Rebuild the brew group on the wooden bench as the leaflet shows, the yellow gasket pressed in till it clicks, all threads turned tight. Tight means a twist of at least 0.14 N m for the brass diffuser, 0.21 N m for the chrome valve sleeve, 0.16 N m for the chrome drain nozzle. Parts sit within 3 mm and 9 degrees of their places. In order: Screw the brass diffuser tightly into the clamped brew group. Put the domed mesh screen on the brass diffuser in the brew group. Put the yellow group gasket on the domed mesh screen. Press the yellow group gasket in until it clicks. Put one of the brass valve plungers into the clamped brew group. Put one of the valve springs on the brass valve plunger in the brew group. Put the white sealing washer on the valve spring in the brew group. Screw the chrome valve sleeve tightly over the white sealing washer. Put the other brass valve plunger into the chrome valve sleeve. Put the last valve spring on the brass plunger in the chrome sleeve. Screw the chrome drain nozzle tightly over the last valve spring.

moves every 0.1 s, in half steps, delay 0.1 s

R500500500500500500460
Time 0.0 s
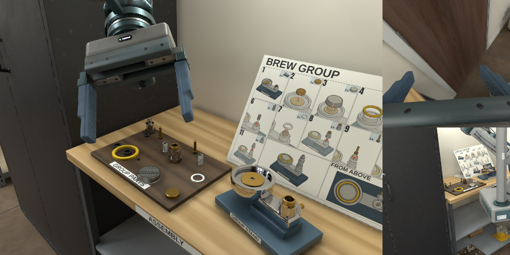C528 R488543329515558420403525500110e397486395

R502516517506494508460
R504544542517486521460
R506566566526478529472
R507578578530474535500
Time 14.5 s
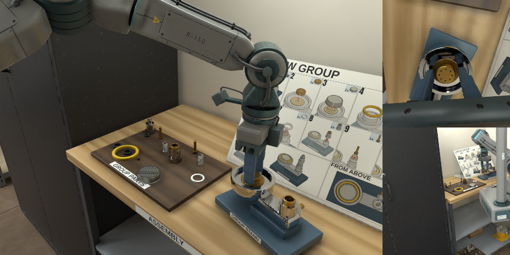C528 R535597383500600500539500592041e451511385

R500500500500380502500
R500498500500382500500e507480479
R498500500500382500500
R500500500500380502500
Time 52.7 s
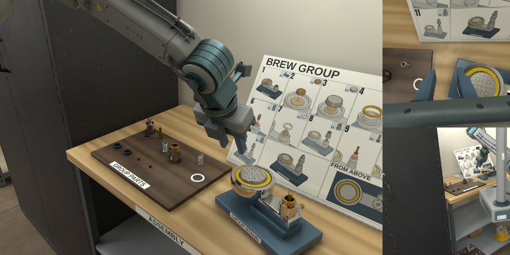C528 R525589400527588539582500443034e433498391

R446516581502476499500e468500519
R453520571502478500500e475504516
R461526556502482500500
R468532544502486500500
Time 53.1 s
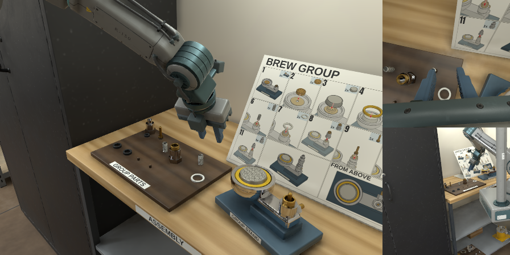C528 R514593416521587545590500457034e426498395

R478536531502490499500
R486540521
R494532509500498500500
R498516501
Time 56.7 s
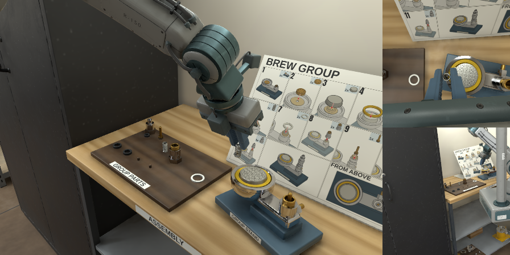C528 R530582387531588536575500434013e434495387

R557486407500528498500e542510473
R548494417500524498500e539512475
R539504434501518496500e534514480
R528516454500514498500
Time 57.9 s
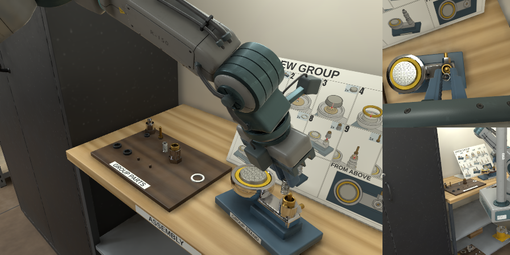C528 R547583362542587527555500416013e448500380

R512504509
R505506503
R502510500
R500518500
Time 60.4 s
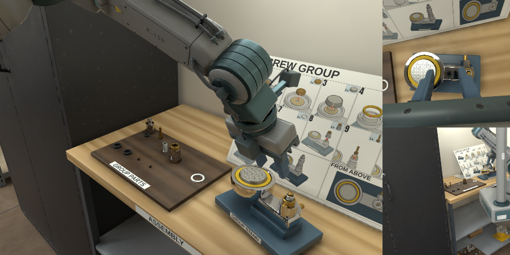C528 R540585374535588531568499426050e443499384

R425514576497464503500e458484520
R425516576499464504500e460486519
R428522573500466502500e465492518
R436528566500468500500e471496515
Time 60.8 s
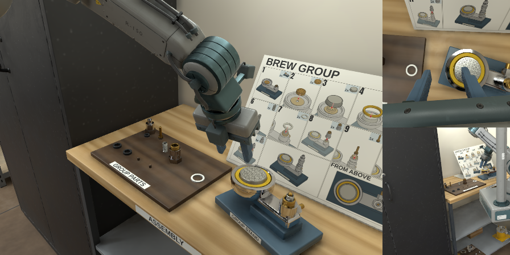C528 R524588390524590537585499447050e434495388

R445532556502472500500e480502515
R456534544501478502500
R467538533501484502500
R475542527502488500500
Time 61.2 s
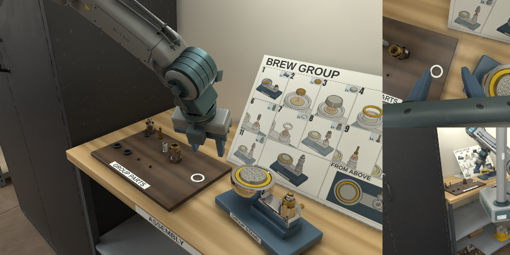C528 R512594402516589542594500465050e429496392

R482544520502490500500
R489546512500494500500
R494540507
R498522501
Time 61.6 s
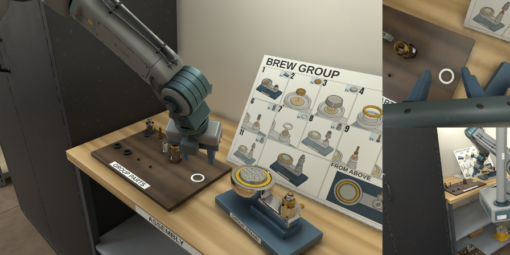C528 R507604407512589544596500472050e430499394

hold
hold
hold
R500510500e500510506
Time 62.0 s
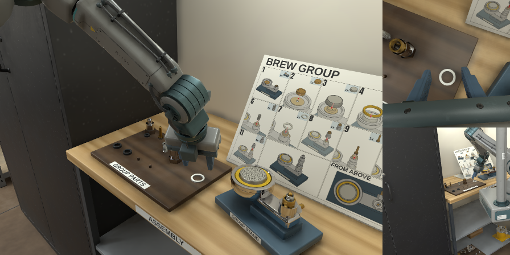C528 R507606407512589544596500472050e431501394

R500520500e506518508
R500526500e509518506
R500526498e509516504
R500524498e509516504
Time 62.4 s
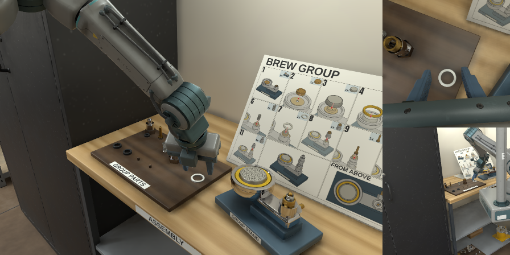C528 R507611407512589544596500472050e432503396

R500520500
R500514500
hold
hold
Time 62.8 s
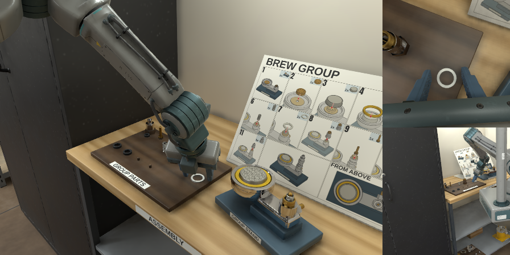C528 R507614407512589544596500472050e434506396

R500500500500498500479
hold
R500500500500500500500
R500500500500500500495
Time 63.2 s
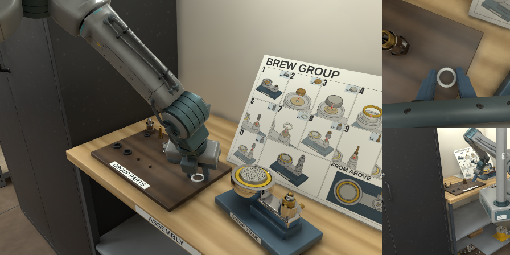C528 R507614407512589544596500473032e434506396

R500500500500500500495
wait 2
R500474498
R503448497500502500500
R509428490500506500500e479460486
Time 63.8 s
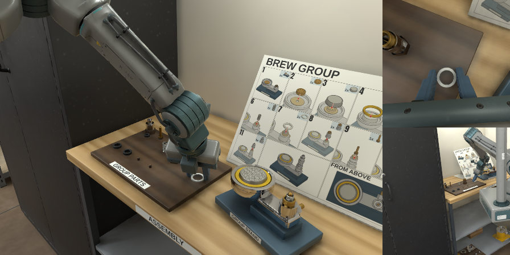C528 R507613407512589544596500473032e433505396

R519422480500510502500e481462485
R534424465498516501500e493468480
R547432452498522501500e503476478
R561446437498528501500e519490480
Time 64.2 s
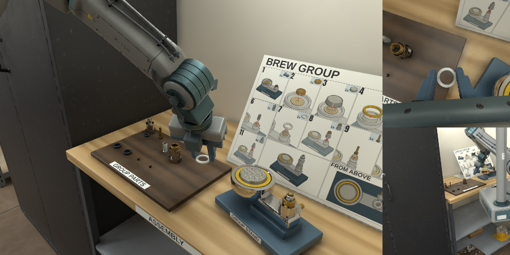C528 R511597403515590542594500466032e430497392

R574460428498534501500e532502481
R580476419498538500500e540512481
R581486417498540500500e544520482
R581490417500540498500e548524481
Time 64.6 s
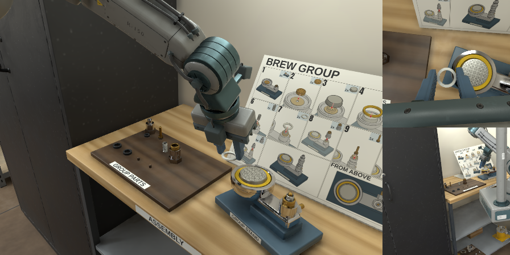C528 R526588388523590536583501444032e436497388

R580494419501538496500e549526477
R575498424501536496500e547528477
R564502436501532496500e542528480
R547512454500522498500e533524486
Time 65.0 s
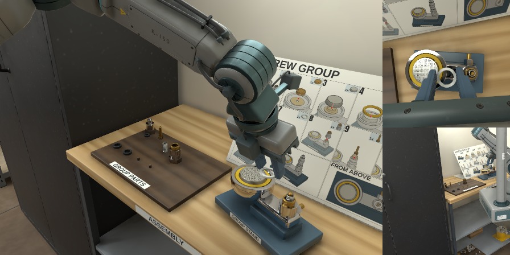C528 R543586371534590528564500424032e446502383

R528518472502514499500e525520492
R514514487e511512497
hold
hold
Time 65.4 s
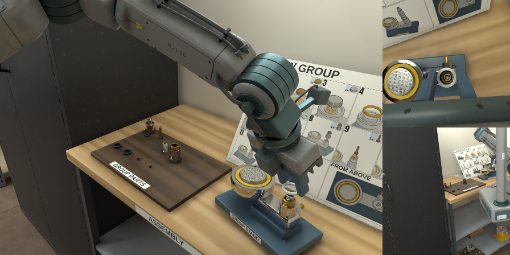C528 R550589364538589525555501416032e452506381

R498500500
hold
R499508498
R499514498
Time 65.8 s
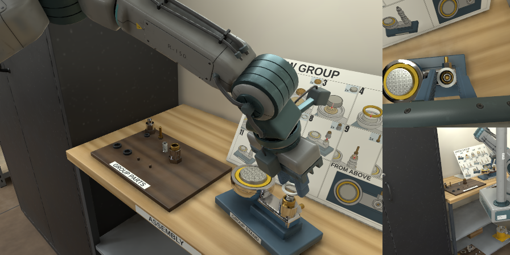C528 R550589364538589525555500417032e452506381

R498518500
R498520500
R500524500
R500526500
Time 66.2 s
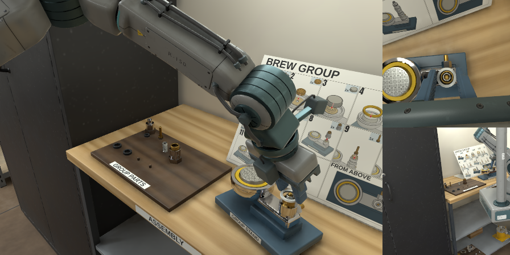C528 R550594363538589525555500416032e452508381

R500516500
hold
R500500500
hold
R500500500500500500511
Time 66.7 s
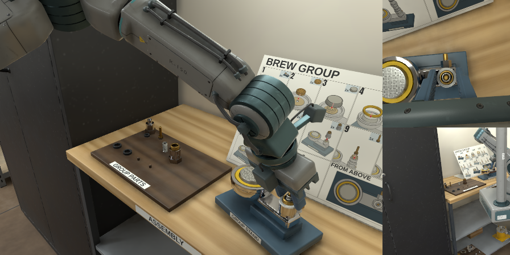C528 R550596363538589525555501417032e453509381

hold
R500496500
R500476500
R497454503496496499500
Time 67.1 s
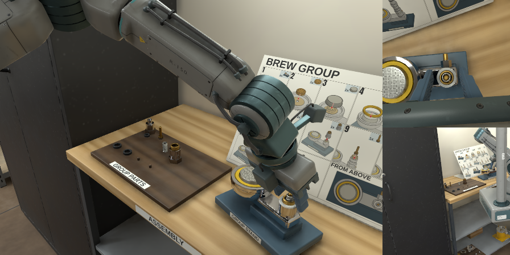C528 R550596363538589525555501417043e453509381

R482446520486474497500e470474513
R464454538475448494503e459474525
R449474555465424491500e450476533
R441494561459410490500e448482534
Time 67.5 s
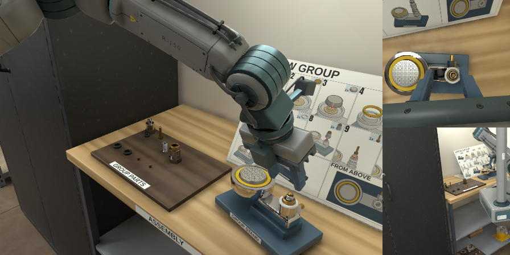C528 R546587368535590524570491429046e448504383

R438510567461404492500e450488533
R437516569463402493500e453490529
R438518567464400495500e454490528
R438516567466400496500e457492524
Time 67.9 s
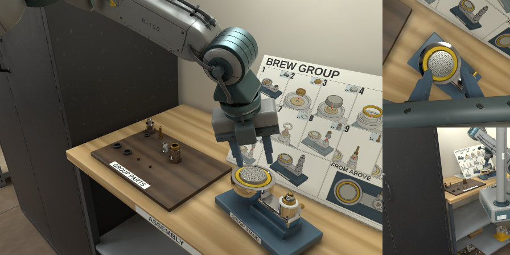C528 R533587381528594519596473494046e437500390

R438514567468400496500e458492520
R436516566469398498500e461492517
R436516566473398501500e466492514
R438516567477398502500e470494513
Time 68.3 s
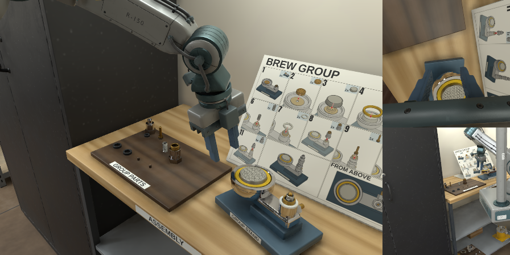C528 R519591396519597512572478566046e428499395

R438514567479396503500
R438514567480396505500
R438514567482398508500
R441516563485400509500e483502510
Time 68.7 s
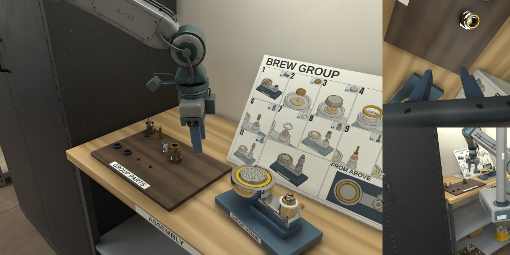C528 R506594410510599507505493600046e422497397

R448518557490410508500
R455520546492426506500
R469524533495446505500
R480524522497466505500
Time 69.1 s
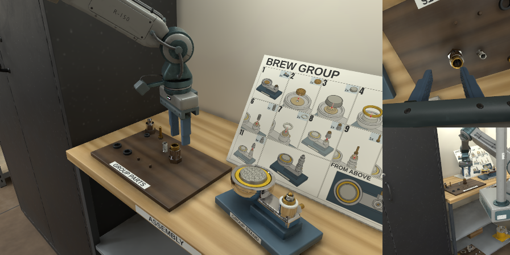C528 R494598422502600501443500582046e419497398

R489516510499484504500
hold
R500500500
R500500500500500500500
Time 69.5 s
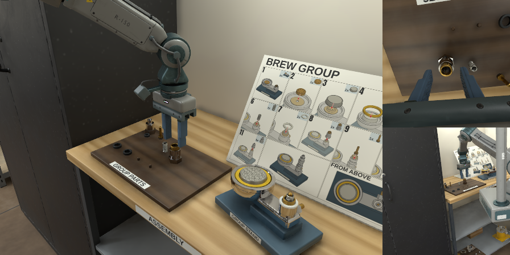C528 R492601425500600500430500572046e420499399

R500502500
R500512500
R500524500
R500532500
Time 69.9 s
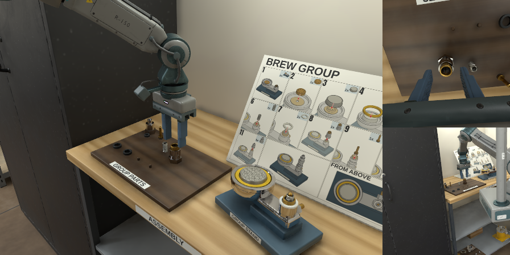C528 R491602425500600500430500572046e420499399

R500532500
R500532500e501520511
R500528500
R500516500
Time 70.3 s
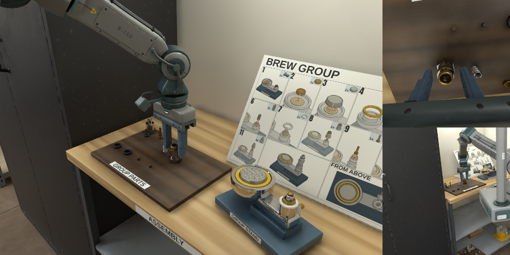C528 R492609425500600500431500572046e422503401

hold
hold
hold
R500500500500500500460
R500500498500500500460
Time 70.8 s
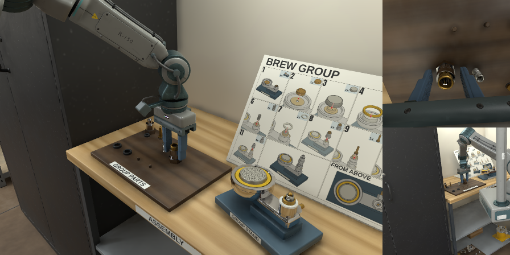C528 R492611425500600500430500572046e422504402

R500500498500500500460
R500500500500500500490
R500500500500500498490
R500500500500500498490
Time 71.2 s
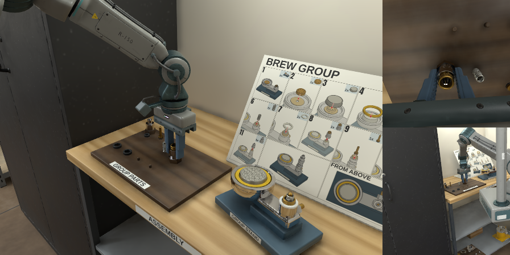C528 R492611425499600500430500572028e422504402

hold
hold
R500478498
R503454495500496500500
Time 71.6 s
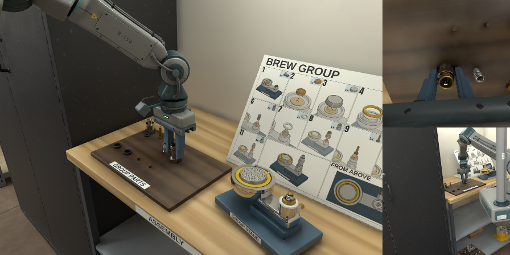C528 R492611425500600500430500572028e422504402

R515436483500482500500
R527432468500466502500
R542440449500450502500
R552450435500436500500e536470455
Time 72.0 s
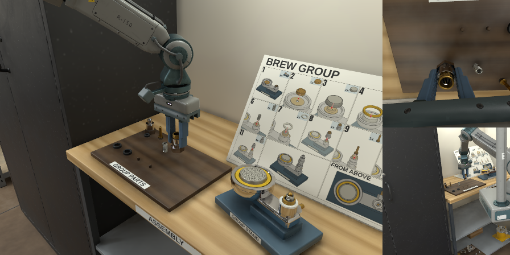C528 R495599422500600500422500562028e422497397

R562462425500426500500e545476454
R565470422500422500500e553480447
R566474420500420500500e555484444
R564478419500418500500e554488443
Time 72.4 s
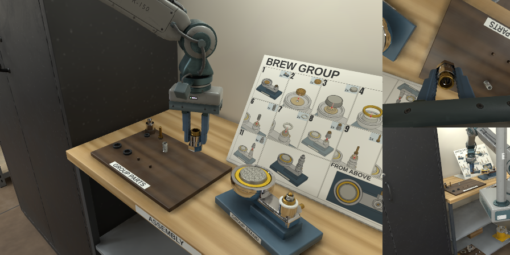C528 R507591407500600500401500516028e432491386

R566478420500418500500e554492443
R568478420500418500500
R566480420500418500500
R564480419500418500500
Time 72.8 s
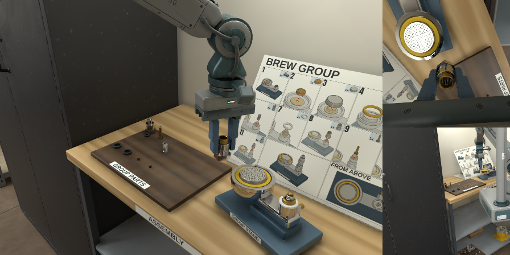C528 R521586390500600500410500457028e443490374

R565480422500420500500
R563484423500422500500e547514446
R555492431500432500500e542520455
R545502445500444500500e536520462
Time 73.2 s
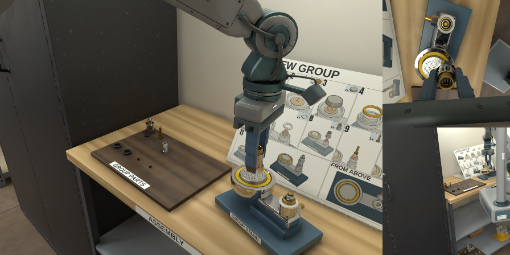C528 R535582373500600500449500414028e454491361

R532514463500460500500e529520474
R520522476500474500500
R508518492
hold
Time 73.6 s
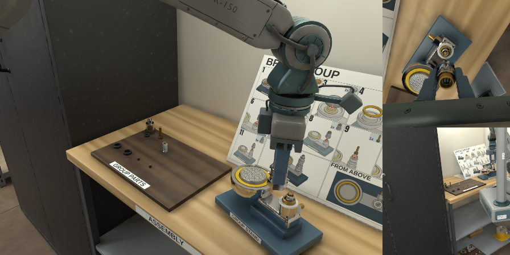C528 R543585364500600500478500402028e460496355

hold
R498498500
R502500499500498500500
R517502496
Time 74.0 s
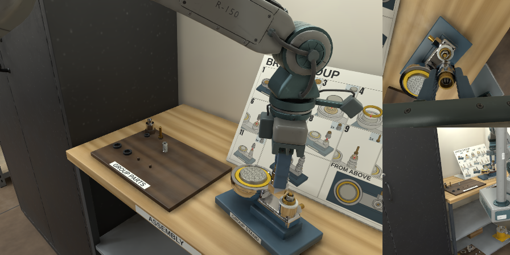C528 R543586364500600500479500402028e461496355

R530508495
R526512496
R515510498
R506508500
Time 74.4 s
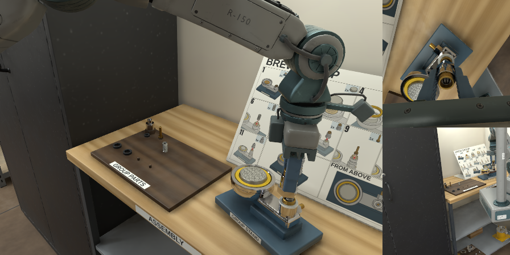C528 R547587363500600500480500402028e464501354

R502510500
R500516500
R500516500
R500510500
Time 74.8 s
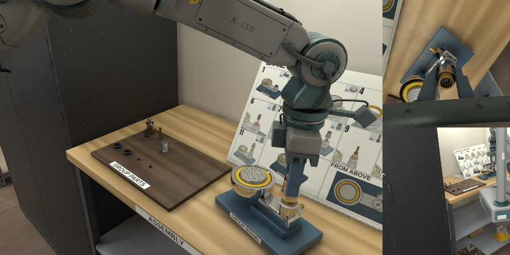C528 R548590363500600500480500402028e465502354

R500506502
hold
hold
R500504500500548500500
R500502500500598500500
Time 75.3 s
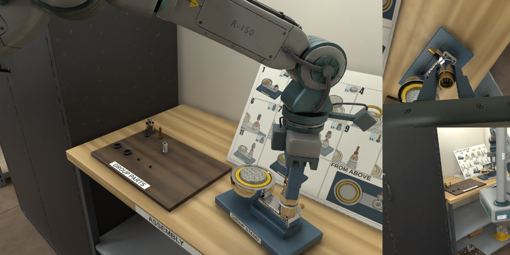C528 R548591363500600500480500402028e466503354

R500500500500618498500e495510530
R500500500500620498500
R500500500498620500500
R500500500498620500500
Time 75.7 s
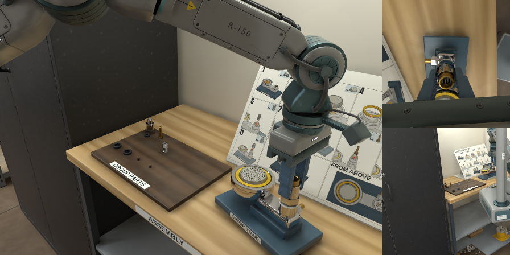C528 R548591363500600500417500444028e465505359

R500500500498620500500e495514528
R500500500498618500500
R500500500498618500500
R500500500499618498500e496516526
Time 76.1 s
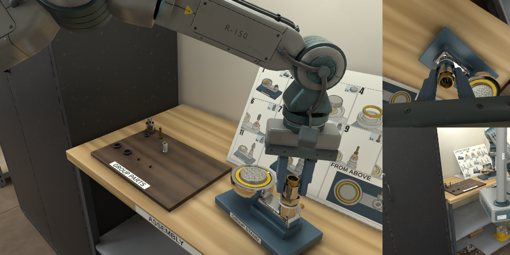C528 R548591363500600500404500528028e464507364

R500500500499620498500
R500500502499620498500
R500500500499620498500
R500500500498618500500e496520524
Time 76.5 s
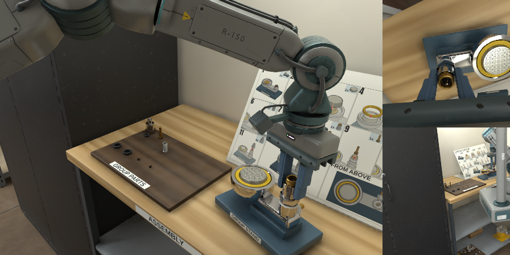C528 R548591363500600500460500592028e463510368

R500500500498618500500
R500500500498618500500
R502500500498620500500
R502498500498620500500e498522518
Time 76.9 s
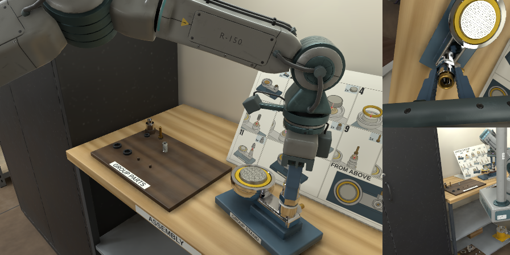C528 R548591363500600500544500590028e463514372

R502498500499620498500
R502498500499618498500
R501498502498618500500e499520514
R501498502500620500500
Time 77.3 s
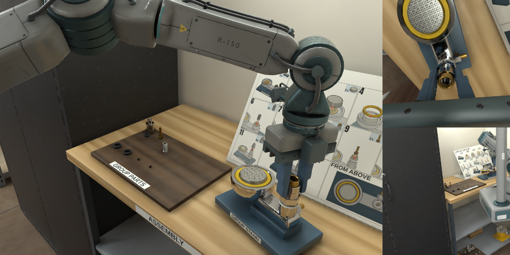C528 R548591363500600500597500524028e462518375

R501498502499620498500
R502500500499610498510e499518512
R502498500500570498500
hold
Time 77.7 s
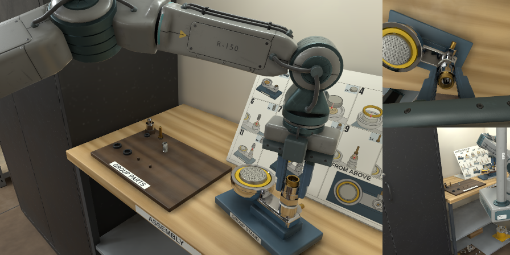C528 R548591363500600500582500443030e462521378

R498500500500504500500
R498502500500492500500
R500502500500452500500
R500500498500408500500
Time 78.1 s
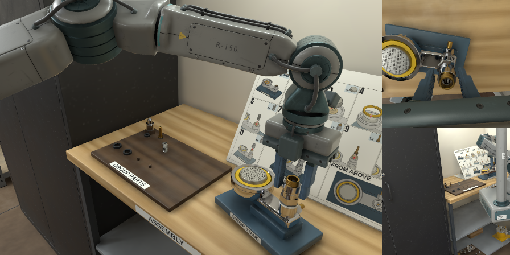C528 R548591363500600500576500435038e462522378

R500498498500386500500e501484490
R500498500500382502500
R500500500500380502500e503488488
R500500498500380500500
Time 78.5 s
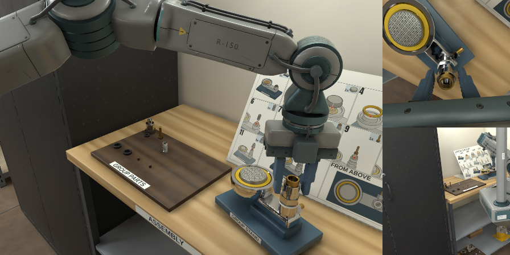C528 R548591363500600500600500504038e462519376

R499500498500382500500
R500498500500382500500e501484488
R500500500501380502500
R500500500500380502500
